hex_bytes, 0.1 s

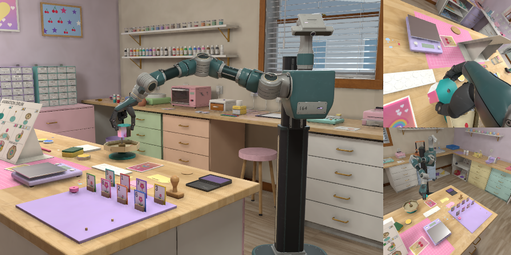R -299 286 1716, 0 100 0, -100 0 -7, 51, tips 15 11 124, 24 77 125, 6 77 125, -10 42 56, -22 42 51. Base. Camera 459, 0 16 99, 100 0 0

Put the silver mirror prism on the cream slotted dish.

78E81480280780481DA05800800800800800800800800800800800800800800800800800800
